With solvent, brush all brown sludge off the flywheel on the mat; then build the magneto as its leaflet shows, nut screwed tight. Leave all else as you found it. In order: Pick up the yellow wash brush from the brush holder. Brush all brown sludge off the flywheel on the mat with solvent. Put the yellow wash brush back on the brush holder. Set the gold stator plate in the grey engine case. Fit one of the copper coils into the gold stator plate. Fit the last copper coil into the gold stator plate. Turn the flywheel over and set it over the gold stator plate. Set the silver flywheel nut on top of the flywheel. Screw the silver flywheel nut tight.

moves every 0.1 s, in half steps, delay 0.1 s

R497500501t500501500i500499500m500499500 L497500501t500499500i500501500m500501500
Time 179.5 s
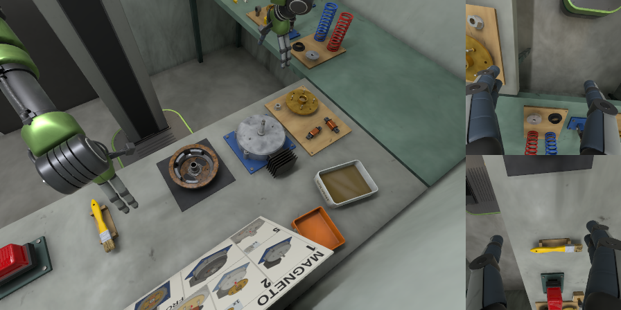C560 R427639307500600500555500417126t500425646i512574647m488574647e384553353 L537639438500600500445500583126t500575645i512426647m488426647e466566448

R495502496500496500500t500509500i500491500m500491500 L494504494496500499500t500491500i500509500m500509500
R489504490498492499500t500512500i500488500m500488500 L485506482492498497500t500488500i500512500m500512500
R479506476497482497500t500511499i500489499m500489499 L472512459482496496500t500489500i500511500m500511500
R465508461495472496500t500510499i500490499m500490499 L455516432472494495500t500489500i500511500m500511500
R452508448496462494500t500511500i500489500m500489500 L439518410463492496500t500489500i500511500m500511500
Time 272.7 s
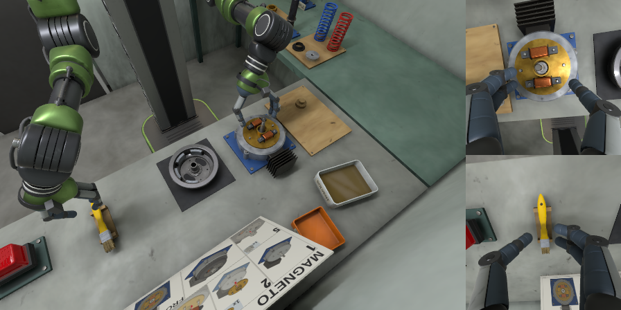C560 R407641292499600501584500555034t500474645i512525646m488525646e399591384 L519639362522592468406512468081t500550646i512451646m488451647e489597464

L477478501478566453500
L477476501479568451500
L476478502479568451500
L476478502479568451500
L476478502478570453500
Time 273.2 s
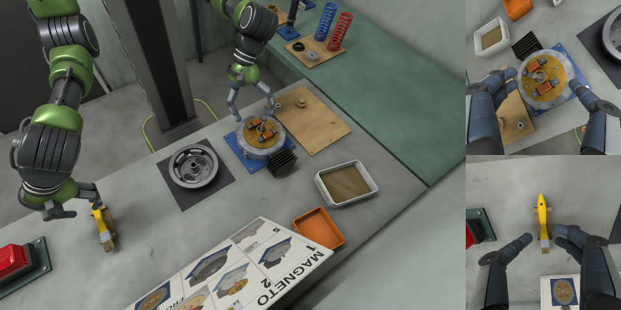C560 R407641292499600501584500555034t500474645i512525646m488525646e399591384 L515634361530577444408540506081t500550646i512451646m488451647e485599471

L478478503478570453500
L480478502481570451500
L480482502481570451500
L483482501481570451500
L483484501481570451500
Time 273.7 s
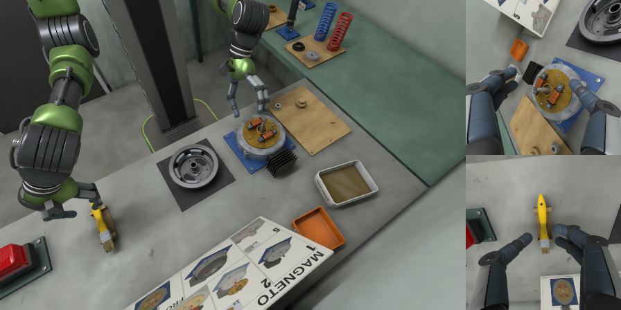C560 R407641292499600501584500555034t500474645i512525646m488525646e399591384 L511629361521559422437569535081t500550646i512451646m488451647e483599478

L485482501481570451500
L485482499481570451500
L487482500481570451500
R501500503 L486484497481570451500
R513500506 L489484496479568449500
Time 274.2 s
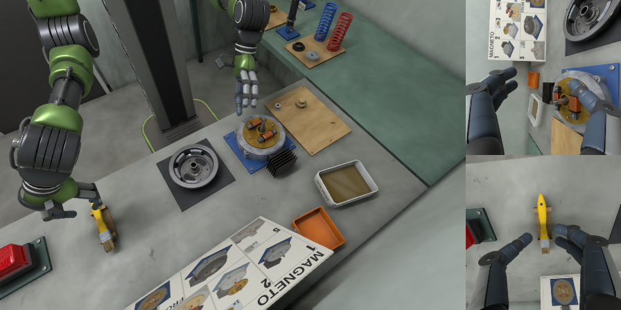C560 R407641292499600501584500555034t500474645i512525646m488525646e399591384 L508625360498545411483588545081t500550646i512451646m488451647e481599481

R528500516500502500500 L489484496479568449500
R556502529502504501500 L491486497479568449500
R582502544504506499500 L491486497481568451500t500504500i500496500m500496500
R602504553504506499500 L493486496481568451500t500513500i500488500m500488500
R614506562504508499500 L495486496481570449500t500517500i500480500m500481500
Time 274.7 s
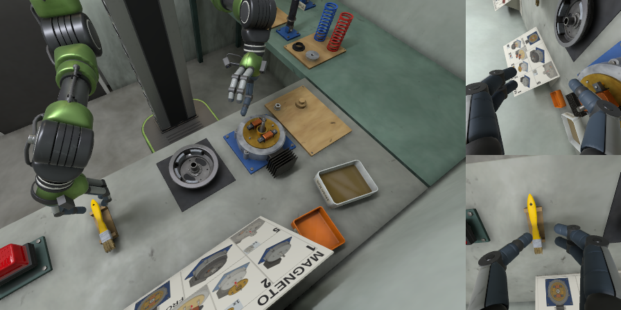C560 R414642295499600502585500553034t500474645i512525646m488525646e401591385 L505622359470538413531590529083t500550646i512450646m488450647e482599480

R619510565503508499500 L497488497479570449500t500521500i500483501m500483501
R621510566503508499500 L498492499479568449500
R621508566501506498500 L500496500479568449500i500493499m500493499
R621504566501506498500 L502500501479566449500i500496499m500496499
R621502566499506497500 L504504501480566447500
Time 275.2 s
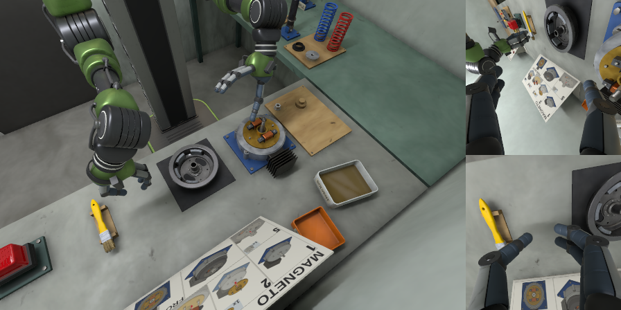C560 R437643307500600503587499549034t500474645i512525646m488525646e408591388 L504620358446542427566575495126t500575646i512429647m488429647e484599475

R621498566 L506508502480566447500i500499500
R621498566497504497500 L510512501481566445500
R621500568497506497500 L514514503481566445500
R619508567497508497500 L520518503479566444500
R616516570499508497500 L523520501479564444500
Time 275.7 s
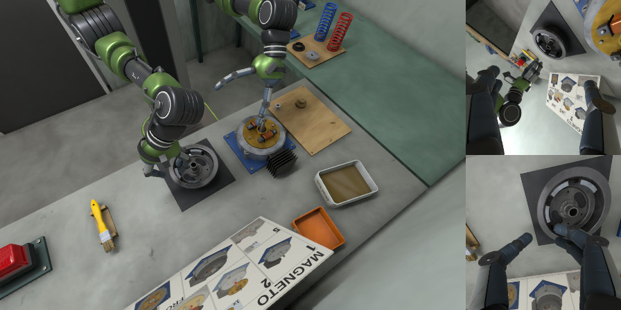C560 R461643320501600502589498546034t500474645i512525646m488525646e417590390 L505621359435556448576546454126t500576646i512426647m488426647e487598470

R609528572498508499500 L526522498479558449500
R599534571497510501500 L526520498482552452500
R576534562 L522518497486542461500
R554528546499508502500 L518514498489532471500
R530518529 L511512499492518480500
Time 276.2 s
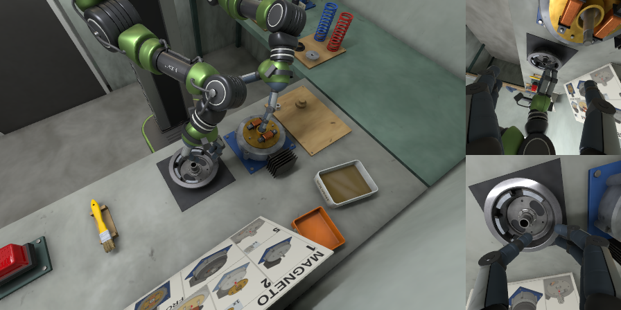C560 R481647333501600500591500541034t500474645i512525646m488525646e428586391 L510625359440572465562514423126t500576646i512426647m488426647e490598466

hold
hold
hold
L497500501500500500500
hold
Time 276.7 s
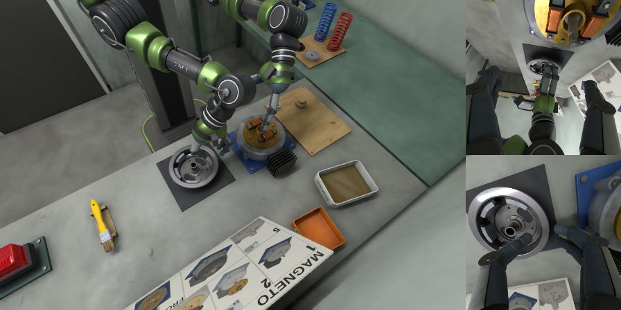C560 R485650337500600500592500539034t500474645i512525646m488525646e430585392 L511627358443576467556506418126t500576646i512426647m488426647e490598465

hold
R499508502
R499518502
R501534503
R501546503
R499550504
R499548504t500503500i500497500m500496500
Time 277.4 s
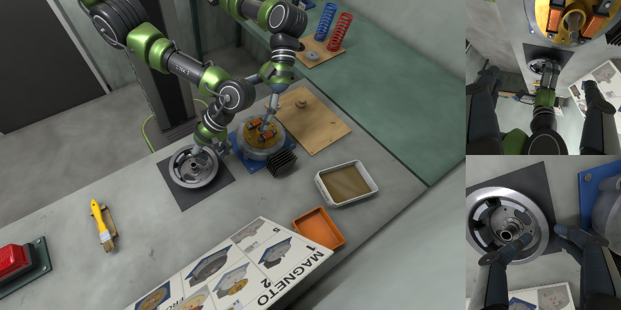C560 R486655337500600500592500539034t500474645i512525646m488525646e431584391 L511627358443576467556506418126t500576646i512426647m488426647e490598465

R499538504t500504500i500496500
R499528502i500496500m500496500
R497518501t500504500i500496500m500496500
R496510499t500504500i500496500m500496500
R494504498i500496500m500496500
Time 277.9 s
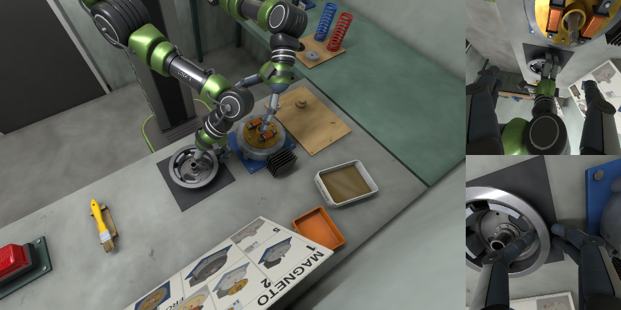C560 R485661337500600500592500539024t500479645i512520646m488520646e432583391 L511627358443576467556506418126t500576646i512426647m488426647e490598465

Rt500504500i500496500m500496500
Ri500496500m500496500
Rt500504500i500496500m500496500
R499500502t500504500i500496500m500496500
Ri500501500m500495500
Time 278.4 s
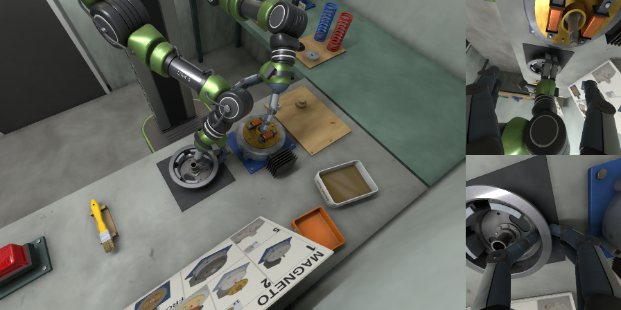C560 R485661337500600500592500539014t500484645i512515646m488515647e432583390 L511627358443576467556506418126t500576646i512426647m488426647e490598465

Rt500504501i500501500m500501500
Rt500504501m500501500
Rt500504500
Rt500503498i500497499m500496498
R499498502501498498500t500511494i500490497m500488496
R499490502503498492500t500519490i500484494m500482493
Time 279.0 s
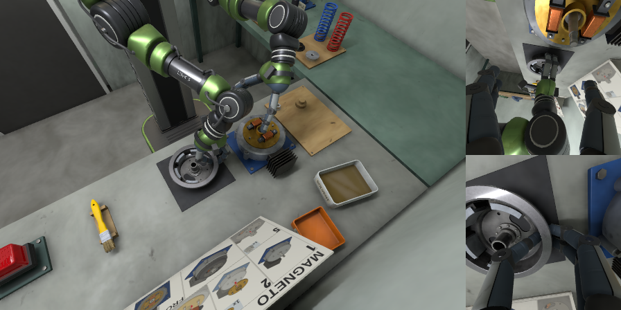C560 R485661337500600500592500539008t500489645i512515646m488514646e432583391 L511627358443576467556506418126t500576646i512426647m488426647e490598465

R499476502508500484500t500521489i500483493m500482492
R500458500511500472500t500520489 L499500502
R501446503515500463500m500484493
R504438501517500457500
R505434504518500453500i500487494
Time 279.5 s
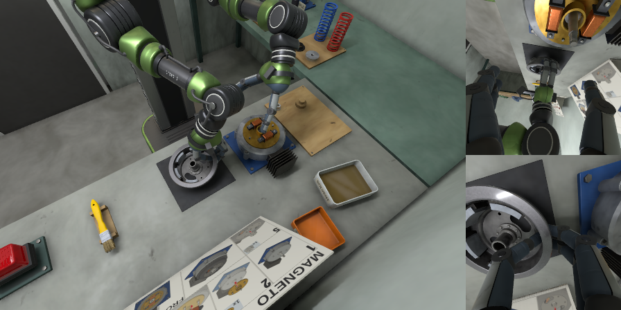C560 R485656337514599506591485539002t500492644i512510645m488510645e426587392 L511626358443576467556506418126t500576646i512426647m488426647e490598465

R506432502520500452500
R505436504521500450500
R506438502522500448500
R503442503520500448500
R503448503519500449500
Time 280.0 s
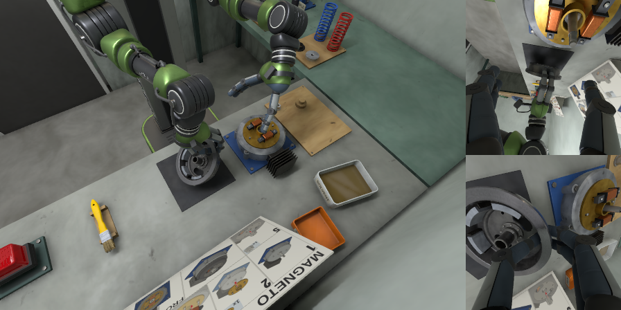C560 R486645337543588519582453534000t500492644i512509645m488509645e416591394 L512627358443576467556506418126t500576646i512426647m488426647e490598465

R499456502519500449500
R494462498519500449500
R484468492519500449500
R472474489518500451500
R457478483520500452500
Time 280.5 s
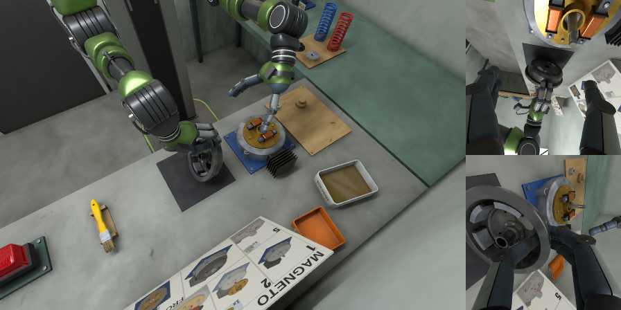C560 R486637337569566529561425526000t500491644i512508645m488508645e408594395 L512627358443576467556506418126t500576646i512426647m488426647e490598465

R444482479520500454500i500491496m500488495
R429482472516500459500
R418488468513500468500
R412496466508500477500 L492506499
R408508465504500487500 L482512492
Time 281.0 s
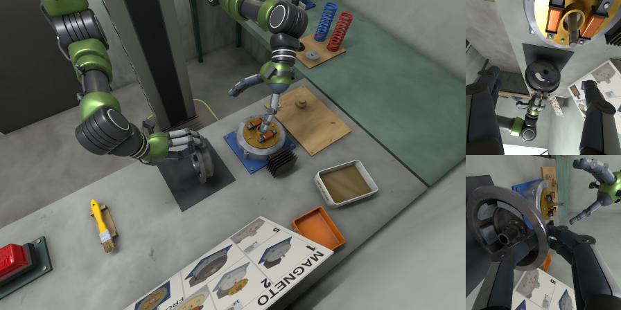C560 R475633332584541536538409516000t500491644i512508644m488508645e401595395 L512627358443576467556506418126t500576646i512426647m488426647e490597465

R408518465503500492500 L461526478501500503500
R406530464 L435540461503500503500
R408540465503500499500 L414554448
R412552468t500521488i500485493m500482492 L398562440504498501500
R417562470501500503500 L391566436
